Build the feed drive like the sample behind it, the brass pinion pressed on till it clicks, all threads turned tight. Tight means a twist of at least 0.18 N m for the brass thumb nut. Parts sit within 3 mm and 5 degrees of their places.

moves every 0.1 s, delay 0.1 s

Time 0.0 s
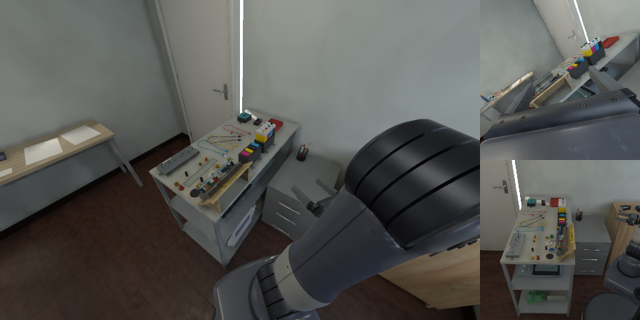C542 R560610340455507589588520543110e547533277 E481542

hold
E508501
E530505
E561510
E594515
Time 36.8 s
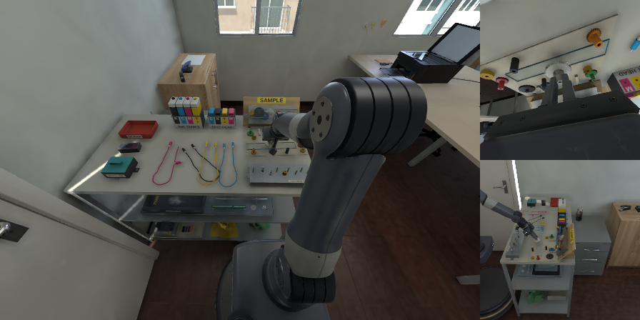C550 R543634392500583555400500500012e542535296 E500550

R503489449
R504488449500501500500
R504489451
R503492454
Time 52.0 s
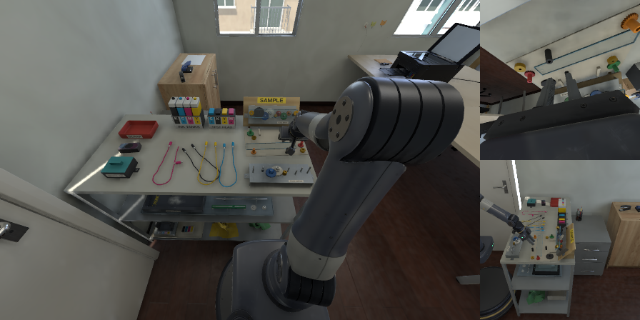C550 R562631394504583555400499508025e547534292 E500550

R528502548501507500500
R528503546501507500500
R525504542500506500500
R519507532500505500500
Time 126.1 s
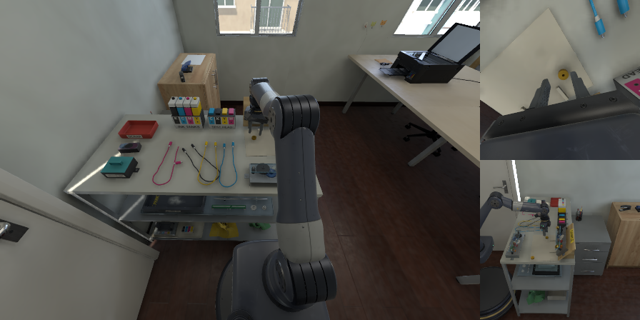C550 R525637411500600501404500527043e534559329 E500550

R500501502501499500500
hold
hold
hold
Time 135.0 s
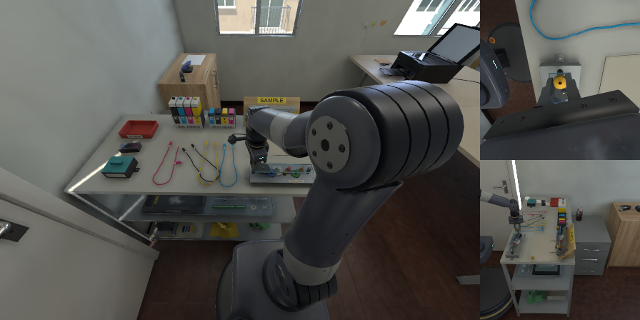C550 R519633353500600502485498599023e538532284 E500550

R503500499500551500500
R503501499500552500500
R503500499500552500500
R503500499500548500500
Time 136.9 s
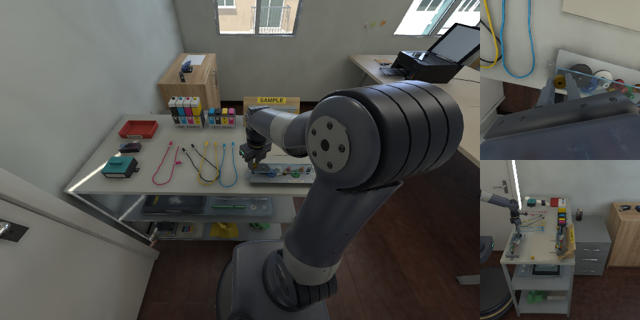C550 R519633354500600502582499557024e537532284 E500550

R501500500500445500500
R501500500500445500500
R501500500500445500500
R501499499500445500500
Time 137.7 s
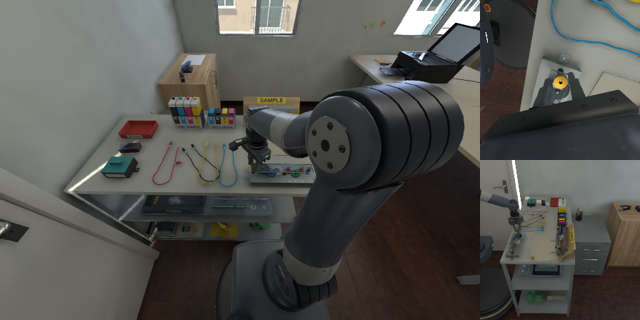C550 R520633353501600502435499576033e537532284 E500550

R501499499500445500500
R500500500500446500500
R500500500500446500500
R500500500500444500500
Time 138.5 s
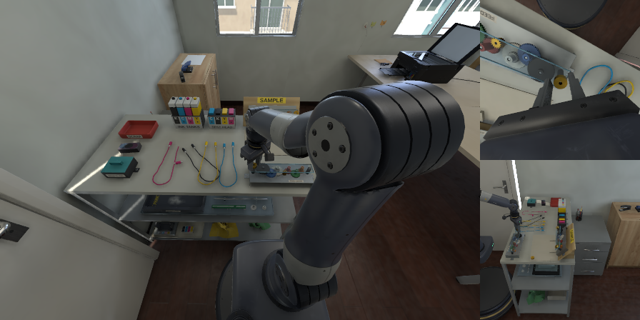C550 R520633353500600502431502428033e537532283 E500550

R501500500500445500500
R500499500500446500500
R500499500500446500500
R500500499500446499500
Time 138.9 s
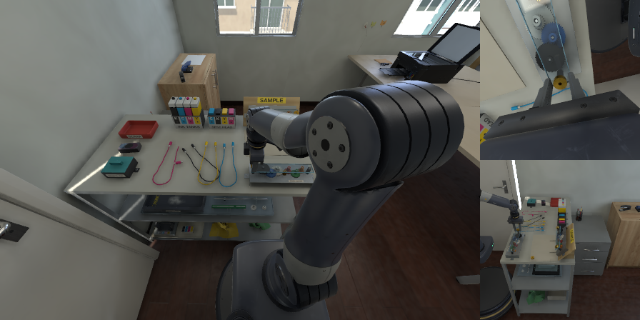C550 R520633353500600502508502400033e537532283 E500550

R501500499500445499500
R501500500500445500500
R501499500500446500500
R500499500500446500500
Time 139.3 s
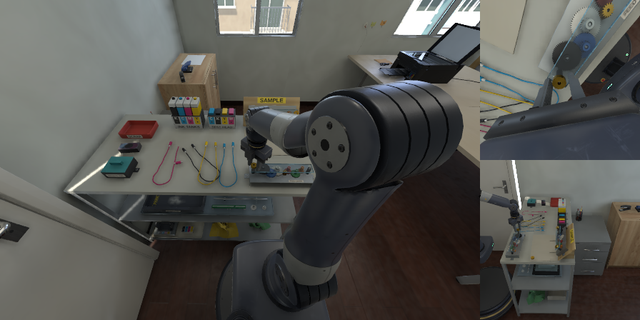C550 R520633353500600502579501439033e537532284 E500550

R500499500500448500500
R501500499500467500500
R501500499
hold
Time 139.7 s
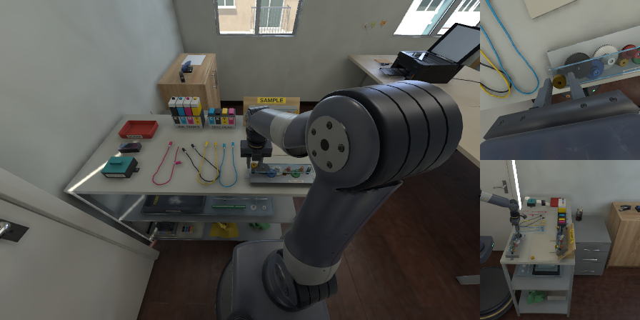C550 R520633353500600502600500502033e537532284 E500550

hold
R501500500500523500486
R501500500500546500500
R500500500500555500500
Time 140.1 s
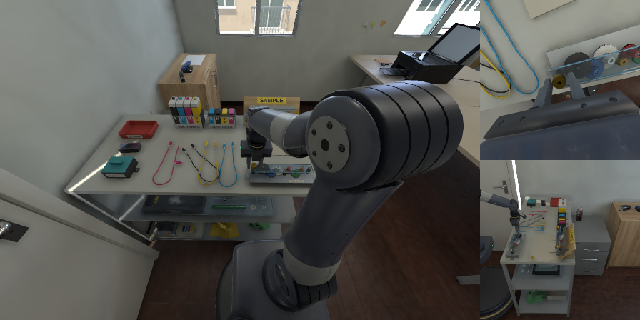C550 R520633353500600502600500490033e537532284 E500550

R501499499500554500500
R501499499500555500500
R501499499500555500500
R501499499500555500494
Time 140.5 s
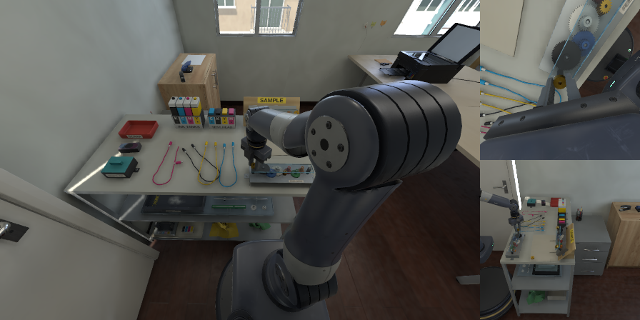C550 R519633353500600501560501420024e537532284 E500550

R501499499500555500500
R501499499501555500500
R501499499501555500500
R501499499500554500500
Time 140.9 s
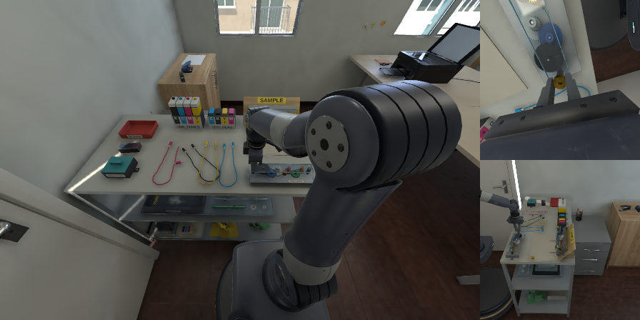C550 R519633353500600502480502402023e537532284 E500550

R501499500500555500500
R501499500501556500500
R501499500501555500500
R502499500500555500500
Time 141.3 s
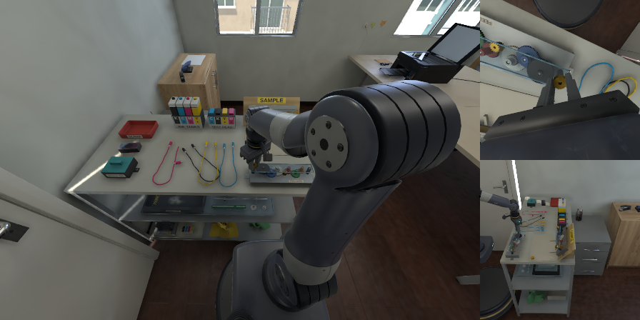C550 R519634353500600501414501449023e537532284 E500550

R502499500500555500500
R502499500501556500500
R502499500501555500500
R502499500500555500500
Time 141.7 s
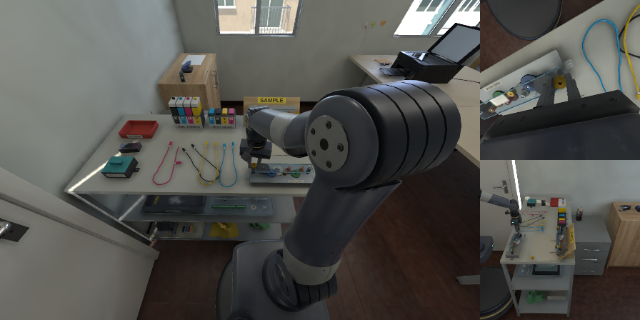C550 R519634353500600501404500529023e537532284 E500550

R502499500500555500500
R502499500501555500500
R502499500501554500500
R502499500500555500500
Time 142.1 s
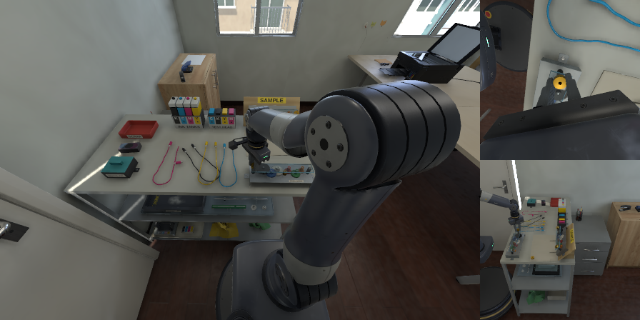C550 R519634353500600501457499590023e537532284 E500550

R502499499500556500500
R503499499501555500500
R503499499500555500500
R503499499500556500500
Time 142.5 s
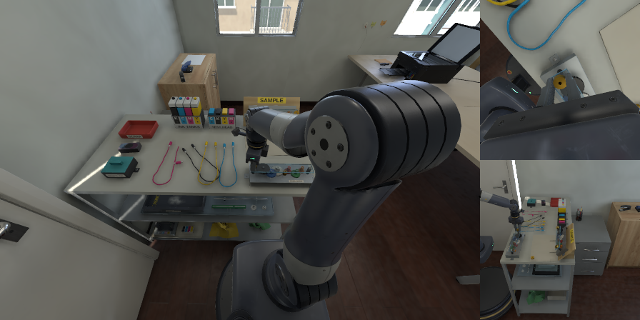C550 R519634353500600502548499588023e537532284 E500550

R502499499500551500500
R502499499500532500500
hold
hold
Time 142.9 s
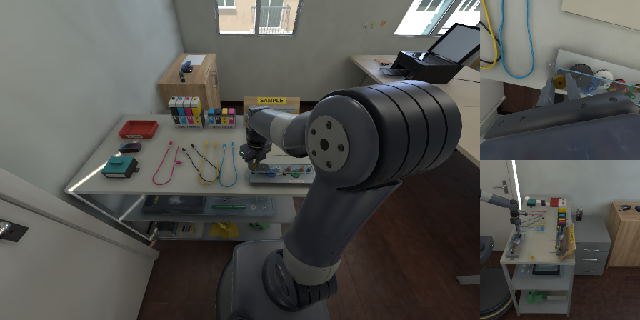C550 R519634353500600502588499547023e537532284 E500550

hold
R501499499500500500500
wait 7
R502499499500477500510
R502499499500453499500
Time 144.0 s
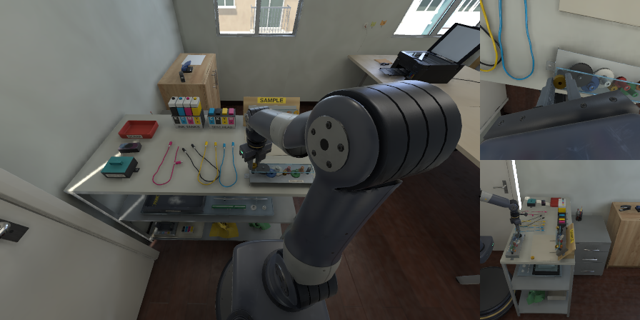C550 R519634353500600502587499549023e537532284 E500550

R502499499500445499500
R501500499500444500500
R501500500500445500500
R500500500500445500500
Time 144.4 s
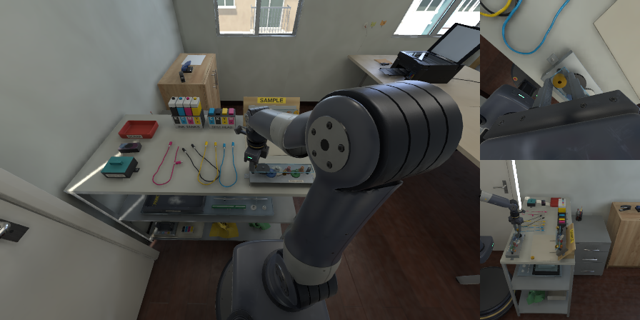C550 R520634353500600502533498595033e537532284 E500550

R500499499500445500500
R501499499500445500500
R501500500500446500500
R500500500500444500500
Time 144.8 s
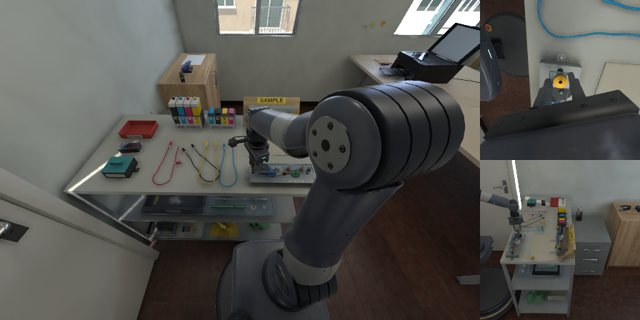C550 R520633353500600502453498588033e537532283 E500550

R500499500500445500500
R501499499500444499500
R501500499500445499500
R500500500500445500500
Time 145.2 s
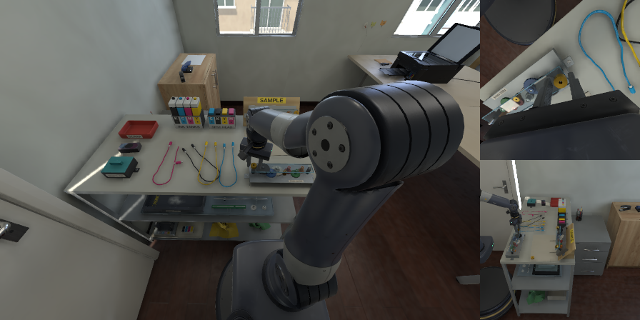C550 R520633353500600502403500524033e537532283 E500550

R500500500500445500500
R501499500500445500500
R501499499500444499500
R501500499500446499500
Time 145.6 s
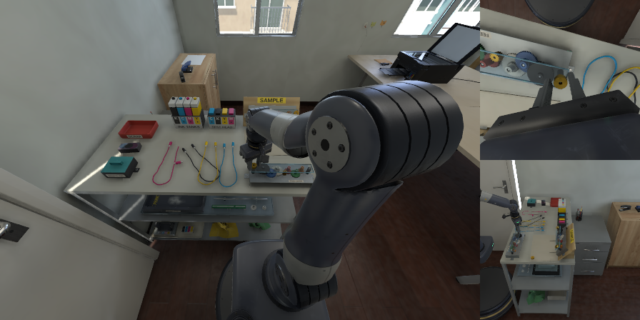C550 R520633353500600502424501435033e537532283 E500550

R500500499500445500500
R501500500500445500500
R501499500500445500500
R501499500500445500500
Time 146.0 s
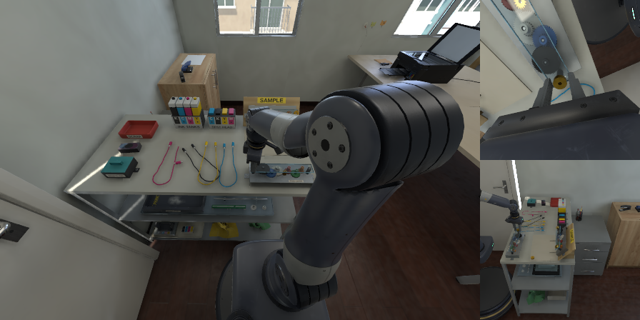C550 R520634353500600502486502401033e537532284 E500550

R500500500500446500500
R500500500500444499500
R500500499500444499500
R501499499500445500500
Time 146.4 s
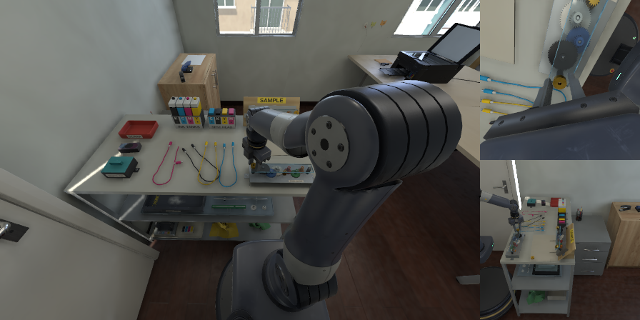C550 R520634353500600502564501424033e537532284 E500550

R501499500500445500500
R501500500500449500500
R500500500500468500500
R501500499500489500500
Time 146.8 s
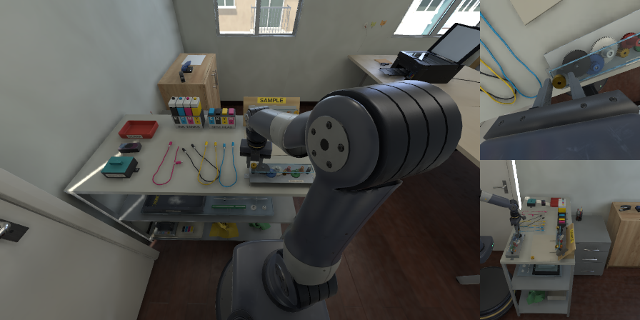C550 R520634353500600502600500494033e537532284 E500550

hold
hold
R500499500500523500486
R500499500500546501500
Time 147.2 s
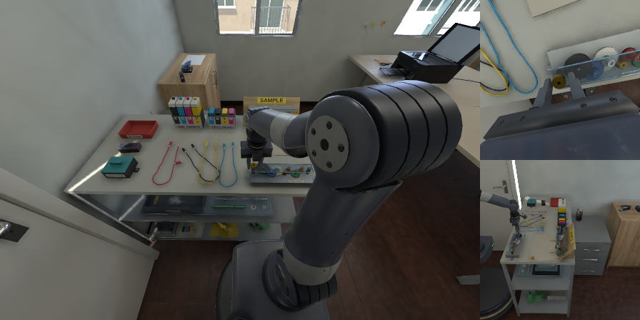C550 R520634353501600502600500499033e537532284 E500550

R501500500500554501500
R502500499500555500500
R502500499500555500500
R502500499500556500494
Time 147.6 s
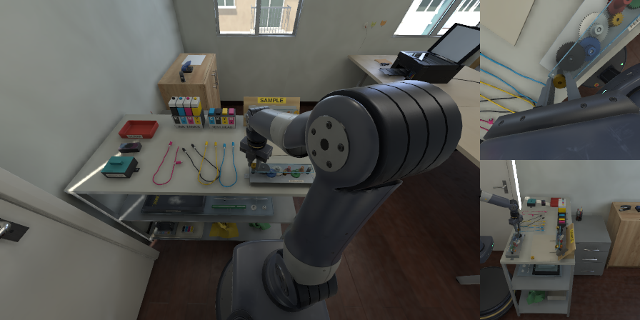C550 R519634353500600502576501435024e537532284 E500550

R502500499500555500500
R502500499500556500500
R502500499500556500500
R502500499500555500500
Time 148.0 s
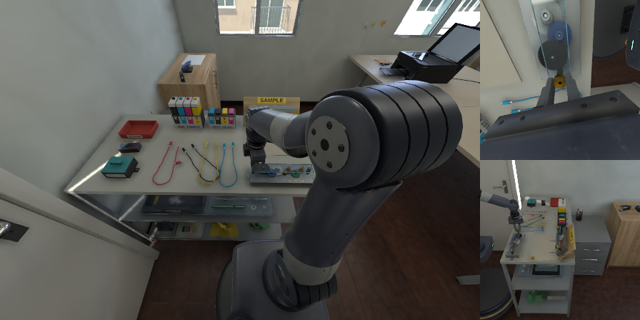C550 R519634353500600502501502400023e537532284 E500550

R502500499500554500500
R502500499500556500500
R502500499500556500500
R502500499500555500500
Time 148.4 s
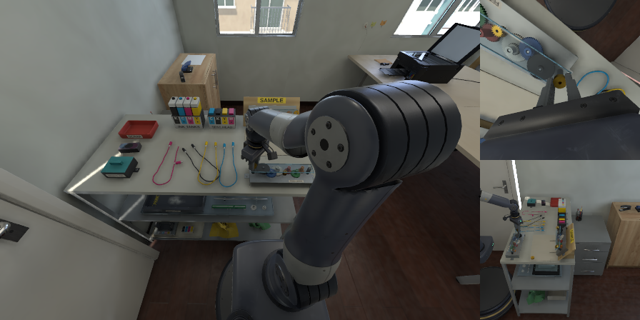C550 R519634353500600502420501440023e537532284 E500550

R502500499500554500500
R502500499500556501500
R502500499500555501500
R502500499500555500500
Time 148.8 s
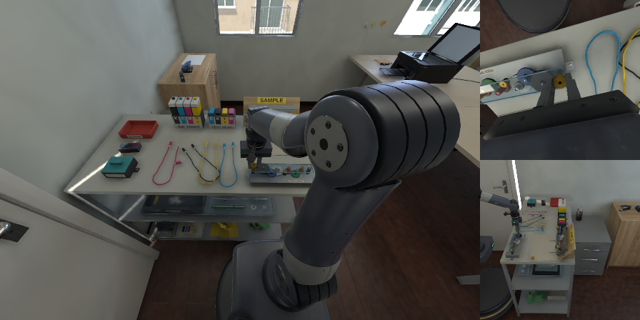C550 R519634353500600502400500508023e537532284 E500550

R502500499500556500500
R502500499500555500500
R502500499500555500500
R502500499500555500500
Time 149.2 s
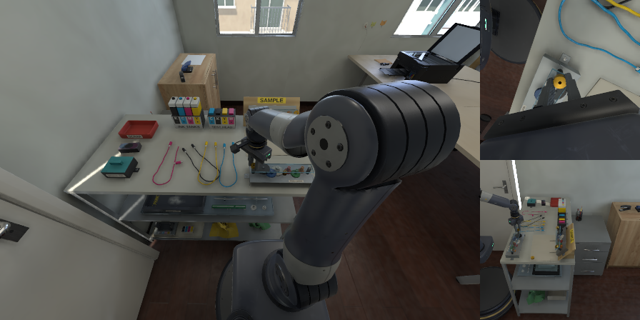C550 R519634353500600502439499579023e537532284 E500550

R502500499500555500500
R502500499500555500500
R502500499500555500500
R502500499501555500500
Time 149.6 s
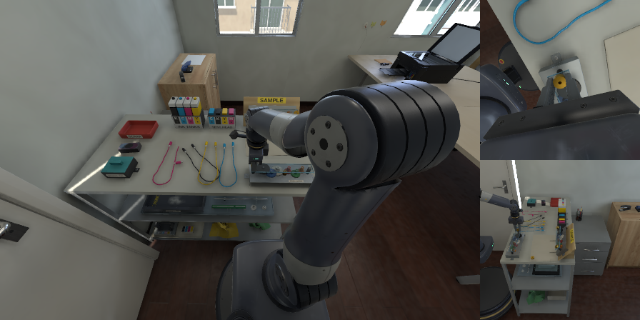C550 R519634353500600501528499596023e537532284 E500550

R502500499501555500500
R502500499500551500500
R502500499500532500500
R502500499500511500500
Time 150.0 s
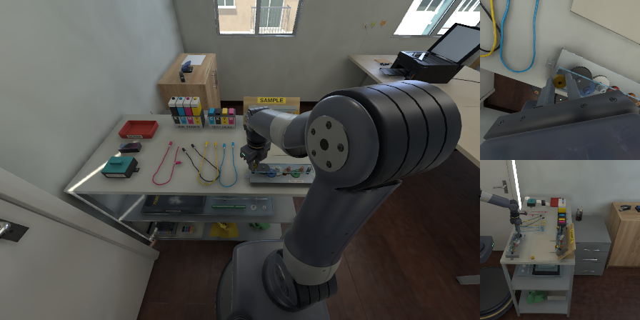C550 R519634353500600502584499555023e537532284 E500550

hold
hold
R501500500500500500500
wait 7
R501500500500477500510
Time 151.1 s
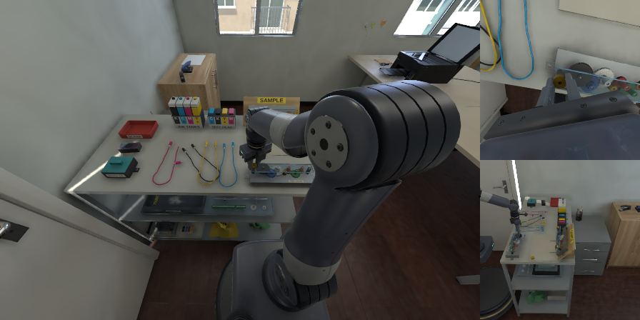C550 R519634353500600502589499546023e537532284 E500550

R502500500500453500500
R502500499500445500500
R501499499500445500500
R500499499500446500500
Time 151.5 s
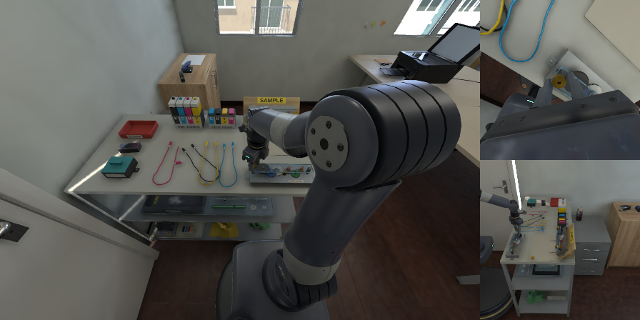C550 R520634353500600502551498586033e537532284 E500550

R500499500500444500500
R500500500500445500500
R501500500500445500500
R501500499500445500500
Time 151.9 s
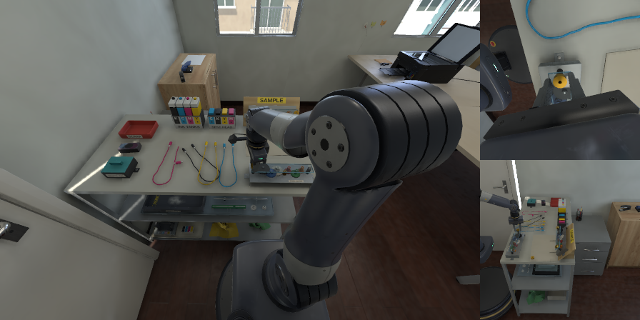C550 R520634353500600502461498592033e537532284 E500550

R501499499500445500500
R500499500500445500500
R500500500500445500500
R501500499500444499500
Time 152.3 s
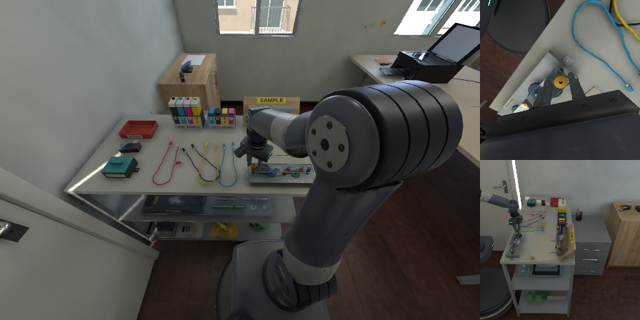C550 R520634353500600502410499543033e537532284 E500550

R501500499500444499500
R500499500500444500500
R500499500500445500500
R501500500500445500500
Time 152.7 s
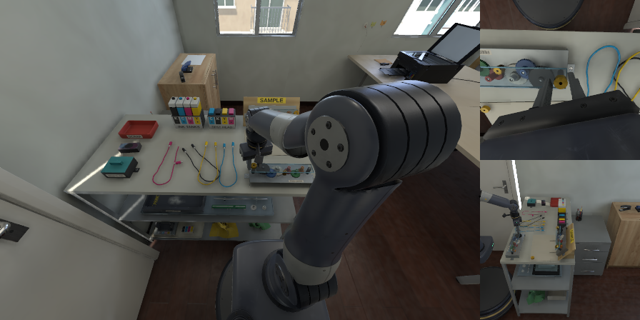C550 R520634353500600502408501462033e537532284 E500550

R501500499500445500500
R501500499500445500500
R501499500500445500500
R501499500500445500500
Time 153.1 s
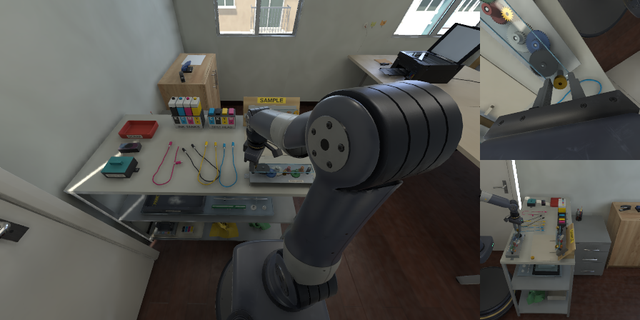C550 R520634353500600502466502406033e537532284 E500550

R500500500500445500500
R500500499500445500500
R500500500500446500500
R501499500500444500500
